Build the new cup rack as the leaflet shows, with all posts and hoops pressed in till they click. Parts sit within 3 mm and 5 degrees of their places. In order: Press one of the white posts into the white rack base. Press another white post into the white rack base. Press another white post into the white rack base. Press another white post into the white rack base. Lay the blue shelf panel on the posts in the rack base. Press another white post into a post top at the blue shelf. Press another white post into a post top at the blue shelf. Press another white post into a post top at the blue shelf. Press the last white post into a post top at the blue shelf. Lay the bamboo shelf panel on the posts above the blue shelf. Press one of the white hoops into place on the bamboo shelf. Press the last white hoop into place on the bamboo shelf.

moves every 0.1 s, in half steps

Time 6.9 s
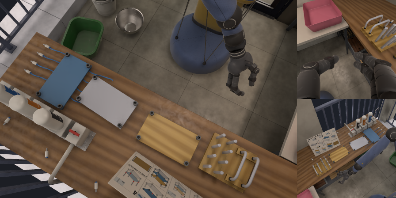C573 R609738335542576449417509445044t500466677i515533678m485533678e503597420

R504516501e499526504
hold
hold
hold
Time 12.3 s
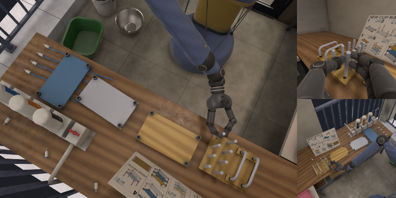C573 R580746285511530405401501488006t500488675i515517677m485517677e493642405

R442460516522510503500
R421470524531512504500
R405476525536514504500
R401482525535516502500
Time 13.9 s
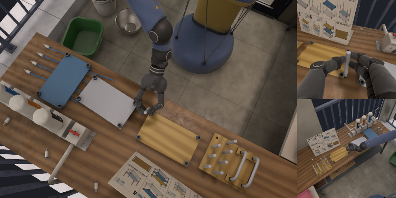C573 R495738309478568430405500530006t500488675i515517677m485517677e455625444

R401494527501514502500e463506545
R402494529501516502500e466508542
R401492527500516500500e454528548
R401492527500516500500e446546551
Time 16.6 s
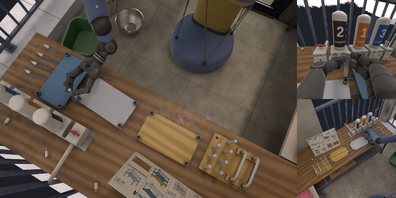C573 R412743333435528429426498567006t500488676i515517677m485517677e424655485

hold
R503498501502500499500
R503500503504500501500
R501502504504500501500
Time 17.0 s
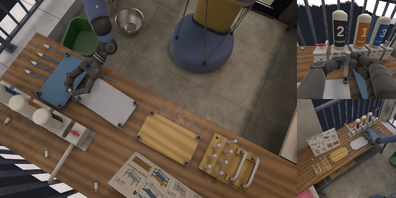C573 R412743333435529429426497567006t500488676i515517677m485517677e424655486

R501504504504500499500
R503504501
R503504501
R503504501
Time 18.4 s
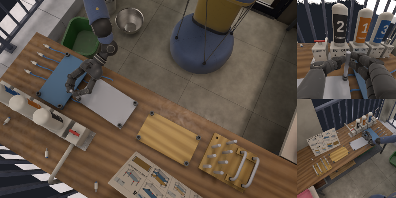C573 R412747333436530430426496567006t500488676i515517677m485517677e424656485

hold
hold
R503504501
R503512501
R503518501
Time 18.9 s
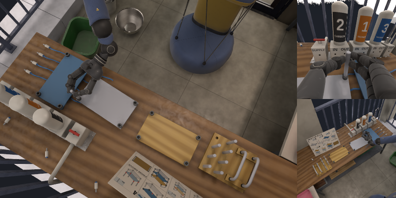C573 R412749334436530430426497567006t500488676i515517677m485517677e424657484

R503518501
R503522501
R503524501
Rt500530483m500476490
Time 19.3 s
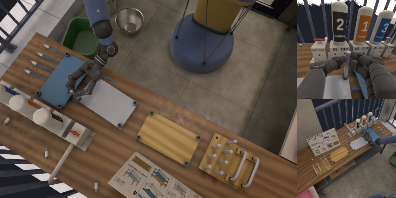C573 R412749333435529430426497567006t500488675i515517677m485517677e425657483

hold
hold
R503506501t500516493i500488496m500488496
R503492503t500499500i500499500m500499500
R503490503t500499500i500501500m500501500
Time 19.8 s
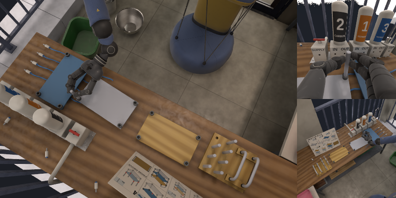C573 R412749334435530430426496567008t500487676i515518678m485517678e424657484

Rt500498500i500502500m500502500
Rt500497500i500503500m500504500
R506492504t500490500i500508500m500508500
R515492514t500482500i500515500m500515500
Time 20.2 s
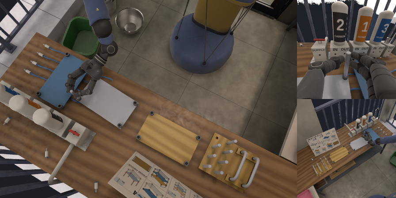C573 R413748334436530430426496567018t500481676i515522678m485522678e424657485

R526492525502500499500i500511500m500510500
R542490528507496495500t500491500i500506500m500506500
R561490521511494490500
R582490505518490485500
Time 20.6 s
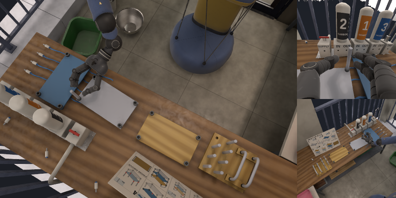C573 R421747339439536430424497565043t500467676i515533678m485532678e423657489

R600494488525488480500e513490464
R605494479529488479500e522480441
R606494475529490479500e528474430
R604494471529490479500e534470424
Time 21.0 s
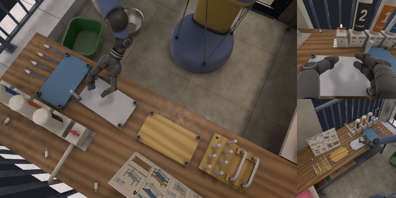C573 R443747335452556433418497557044t500466676i515533678m485532678e427653479

R608494468527488482500e538470423
R608498468517488490500
R608500468507488495500
R606500469502488499500
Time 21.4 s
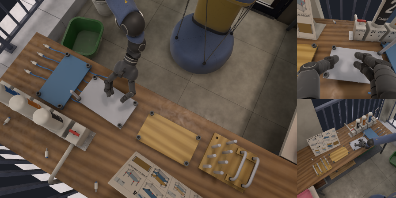C573 R465748328463568437413498549044t500466676i515533678m485532678e434649464

R606500471500486500500e532498442
R606500471500486500500
R606498471500486500500
R604500471499488498500
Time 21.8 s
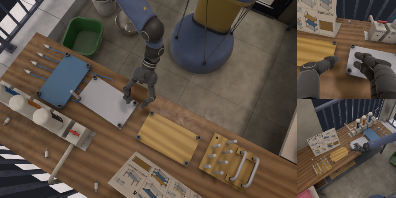C573 R488748321469568434408498540044t500466676i515533678m485532678e442648450

R606500469499488498500
R606500469500486500500e542500445
R606500471500486500500e546500443
R606498471499488498500e543504448
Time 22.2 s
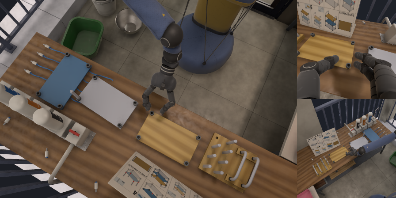C573 R511749313476568431405498531044t500466676i515533678m485532678e452647437

R606500471499486498500
R606500469500486500500
R606500469500486500500
R606500471500488500500
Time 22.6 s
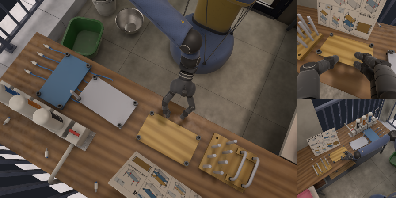C573 R533749306483568429402499522044t500466676i515533678m485532678e463648424

R604498471497488499500
R606498471493486498500e550510457
R604502471487486500500
R603502472477486502500
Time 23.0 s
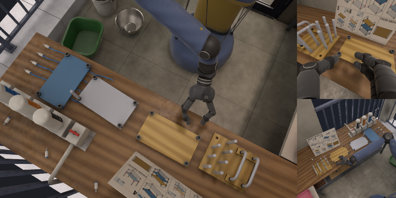C573 R556749299490565425401499512044t500466676i515533678m485532678e476650414

R604504471469486503500
R605504473465486502500
R603504474464488500500e547528466
R599504473465488498500e556508467
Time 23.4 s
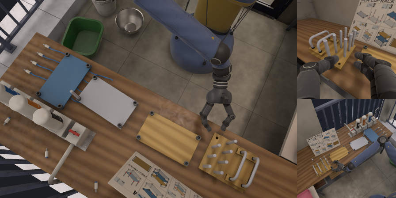C573 R579750292497546411400499503044t500466676i515533678m485532678e486657406

R589502475468488499500
R570502481474490499500
R545500490482492498500
R520498495
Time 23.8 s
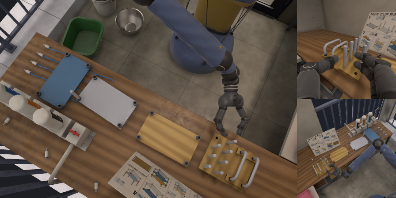C573 R594751287503530405400500497044t500466676i515533678m485532678e499655399

R506498500496498499500
hold
hold
R504498488t500504500i500496500m500496500
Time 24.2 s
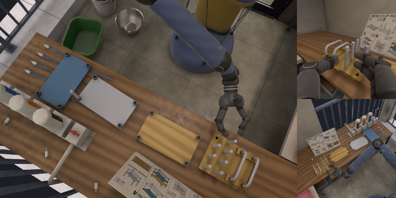C573 R594751287504528404400501496044t500466676i515533678m485532678e500653399

R504500475i500495500m500495500
R505502466t500504500
R505502466t500504500i500495500m500495500
R505500473t500504500i500495500m500495500
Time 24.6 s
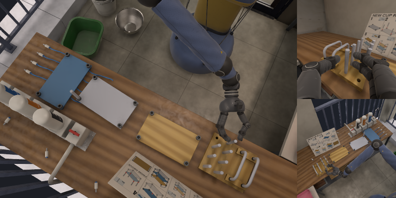C573 R595751280504528404400501496033t500471676i515527678m485527678e503654397

R502500482t500504500i500495500m500495500
R501500491t500504500i500495500m500495500
Rt500504500i500495500m500495500
Rt500504500i500495500m500495500
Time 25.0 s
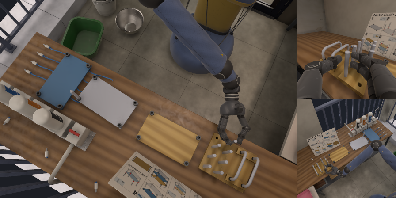C573 R595752278504528404400501496022t500476676i515521678m485521678e504655397

Rt500504500i500495500m500495500
Rt500504500i500495500m500495500
Rt500504500i500495500m500495500
Rt500504500i500495500m500495500
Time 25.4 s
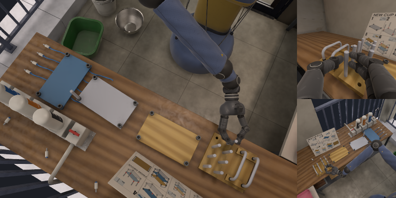C573 R595752278504528404400501496012t500481676i515515678m485516678e504655397

Rt500499500i500495500m500500499
Rt500505498i500496498m500495498
Rt500518492i500488494m500486494
Rt500529485i500480490m500478490
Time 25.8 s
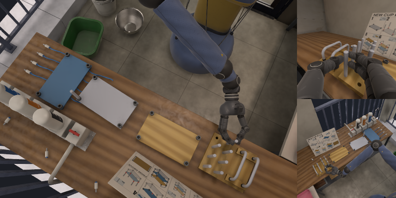C573 R595752278504528404400501496008t500482676i515513678m485514677e504655397

Rt500531483i500477488m500475488
hold
Rt500529485
hold
hold
R503500501
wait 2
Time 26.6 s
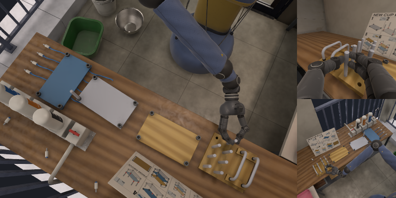C573 R595752278504528404400501496006t500484675i515513677m485514677e504655397

R502484499
R500468500
R488456502507502502500
R470454506513504502500
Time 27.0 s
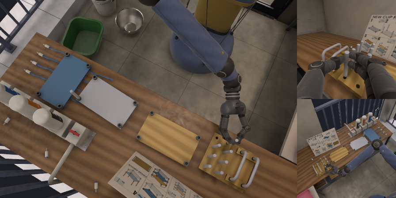C573 R594747278503530405400500496006t500484675i515513677m485514677e501653398

R440460511523506500500
R416468513530508500500
R399476515534510501500
R399482515534510501500
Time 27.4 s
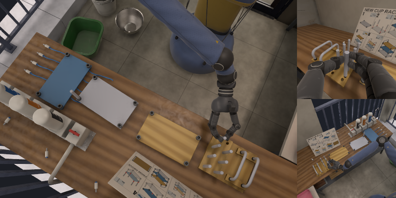C573 R577741281499548412400501502006t500484675i515513677m485514677e488650406

R395484514534512501500
R395488514532512499500
R397490515521512499500
R395494516509510501500
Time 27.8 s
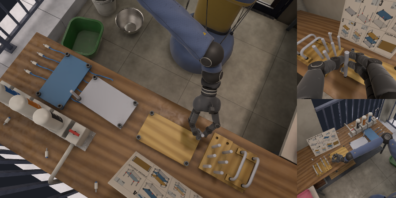C573 R554739284493565424400501510006t500484675i515513677m485514677e478645414

R393496517503510501500
R395494516502510499500
R400492517500510500500
R398492517501512502500
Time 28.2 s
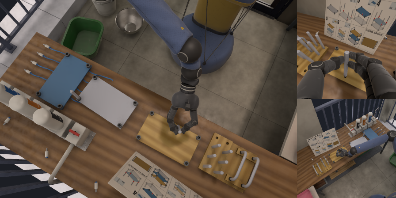C573 R530738288488565425401501517006t500484675i515513677m485514677e465645424

R398494517501510502500
R397492515500510500500
R397492515498510501500
R395492516494510502500
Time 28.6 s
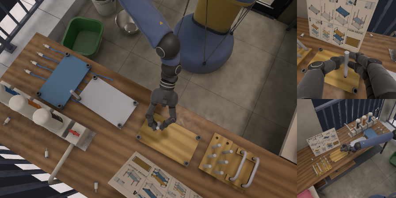C573 R507737292482565426403501524006t500484675i515513677m485514677e454646435

R399496519482510504500
R397498520473510508500e439528568
R399502519467510510500e442534570
R402504518465510510500
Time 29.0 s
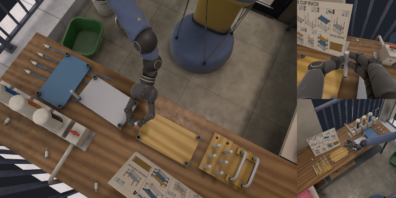C573 R484737296474551418405501531006t500484675i515513677m485514677e442650449

R404514517468510511500t500528486i500476488
R416518515472508510500
R445524511477506508500
R473526508485504505500
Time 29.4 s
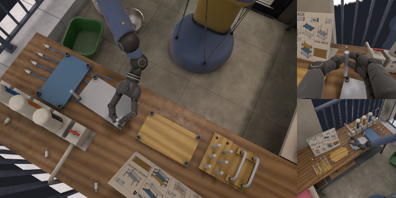C573 R466741299465533412407501537006t500484675i515513677m485514677e435658458

R492516503
R500502500496500501500
hold
hold
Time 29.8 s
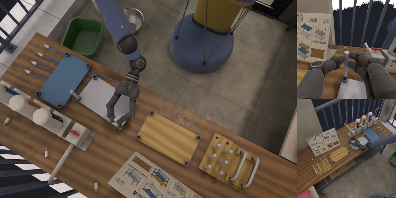C573 R464743300464529411407501538006t500484675i515513677m485514677e435659458

R504498501
hold
R504498501
R506498500
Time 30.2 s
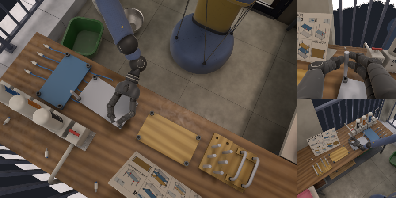C573 R465743300464529411407501538006t500484675i515513677m485514677e435659458

hold
hold
hold
R502498499502500499500
R499502498
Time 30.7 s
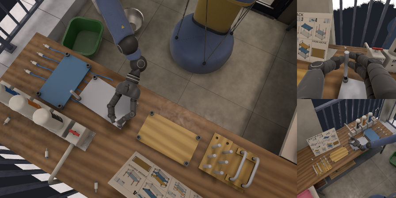C573 R465743299464530411407501538006t500484675i515513677m485514677e435659458

R499504498502500499500
R502504499504500499500
R504504501
R503504501
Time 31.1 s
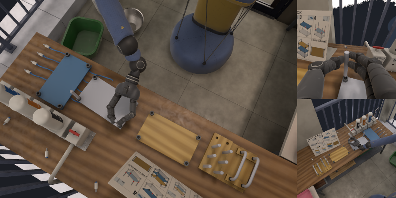C573 R465745299464531412407501538006t500484675i515513677m485514677e435660458

R503506501
R503506501
R503506501
R502506499
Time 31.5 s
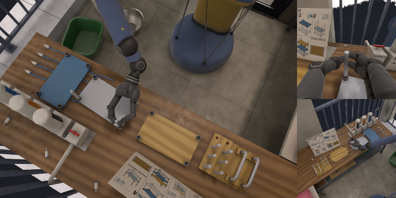C573 R465747299464532412407501538006t500484675i515513677m485514677e435661457

hold
R503498501
hold
hold
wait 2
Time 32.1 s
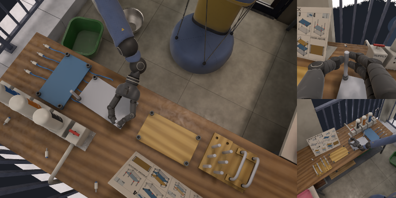C573 R465748299464532412407501538006t500484675i515513677m485514677e435661457

R501494502
hold
hold
hold
R502504499t500527486i500475487m500475488
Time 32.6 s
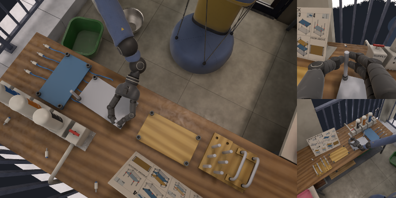C573 R464748299465532412407501538006t500484675i515513677m485514677e435661457

R502512499
R503518501
R501520502
R501526502
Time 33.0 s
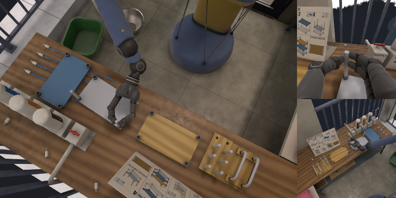C573 R464749299464531412407502538006t500484675i515512677m485514677e436662456

R501528502t500529485i500477489
R501528502
hold
hold
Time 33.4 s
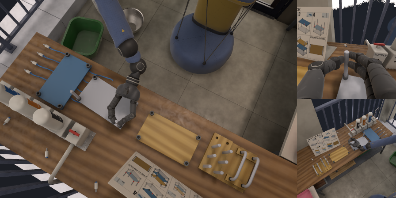C573 R464749299464530412408502538006t500484675i515513677m485514677e436663456

R500510500t500515493i500488495m500487495
R501496502t500499500i500499500m500499500
R501494502t500499500i500501500m500501500
Rt500498500i500502500m500503500
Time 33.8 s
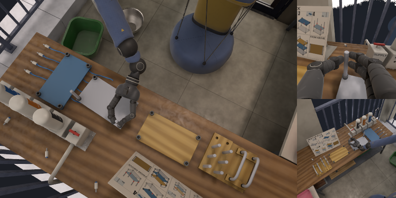C573 R464749299465532412407501538010t500482675i515514678m485515678e435662457

Rt500497500i500503500m500504500
R504494505t500492500i500511500m500510500
R510492517t500484501i500517500m500516500
R518492532t500488501m500513500
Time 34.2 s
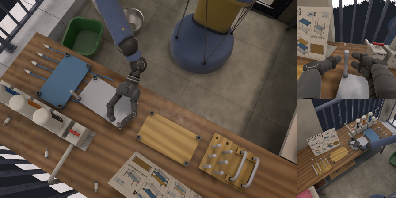C573 R465749302465532412407501538035t500470676i515527678m485528678e435662458

R532490537506496498500e493488515
R550492533515494495500
R577492519525492493500
R601496509531490491500
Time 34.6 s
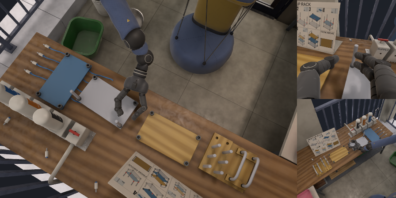C573 R478748307471543415406501533043t500467676i515532678m485532678e435659459

R611496496535490490500
R612498492535490492500e553466428
R611496490531488493500e557466427
R612496488523488494500e557476429
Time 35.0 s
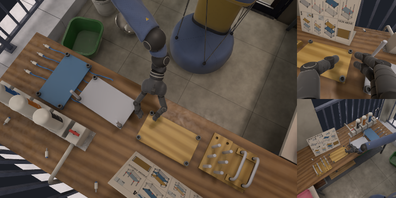C573 R502748305481563424403501525043t500467676i515532678m485532678e444652446

R614500487514490497500
R614502485506490500500
R614502485502488499500
R614502487500488500500
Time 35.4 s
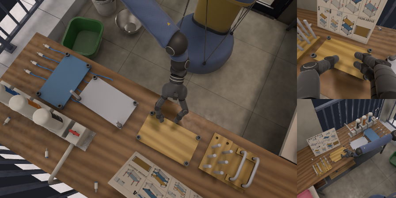C573 R526749302488566426401501517043t500467676i515532678m485532678e455651432

R612500488498488501500
R612502488496488501500
R612504486484488502500e542520457
R611504484471488502500e535534462
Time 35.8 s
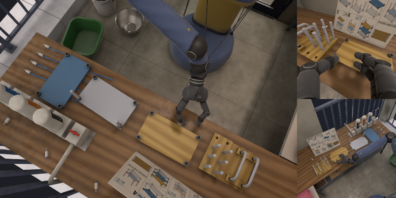C573 R550750298493560420400500508043t500467676i515532678m485532678e466653421

R607504479465488502500e534540464
R604506469464488500500e542534462
R593506458464488500500
R577504449466488499500
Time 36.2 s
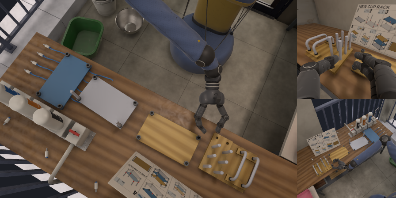C573 R572751289500538408400500500043t500467676i515532678m485532678e477659411

R549502453474490499500
R523498462483494500500
R507496478489496500500
hold
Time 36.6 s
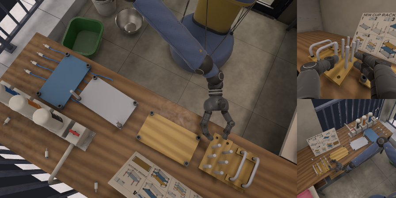C573 R576751282504528404400500496043t500467676i515532678m485532678e485658406

hold
hold
hold
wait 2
R502500499
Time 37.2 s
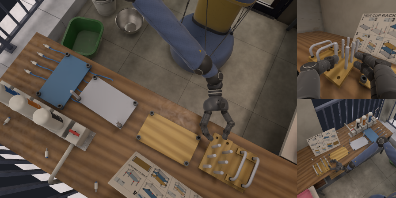C573 R576751282504528404400500496043t500467676i515532678m485532678e486657406

hold
hold
R501498502
hold
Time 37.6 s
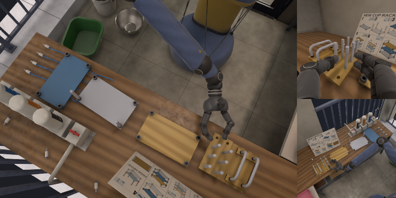C573 R576751282504528404400500496043t500467676i515532678m485532678e486658406

R502498495t500504500i500496500m500496500
R505498483
R503500473t500504500i500496500m500496500
R503502467t500504500i500496500m500496500
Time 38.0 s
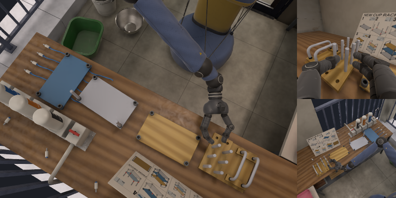C573 R576752278504528404400500496035t500471676i515528678m485528678e487658405

R504502469t500504500i500496500m500496500
R504500475t500504500i500496500m500496500
R504498486t500504500i500496500m500496500
Rt500504500i500496500m500496500
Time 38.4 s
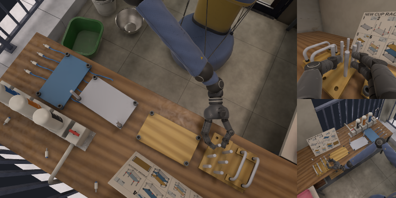C573 R577752273504528404400500496025t500476676i515523678m485524678e489660403

Rt500504500i500496500m500496500
Rt500504500i500496500m500496500
Rt500504500i500496500m500496500
Rt500504500i500496500m500496500
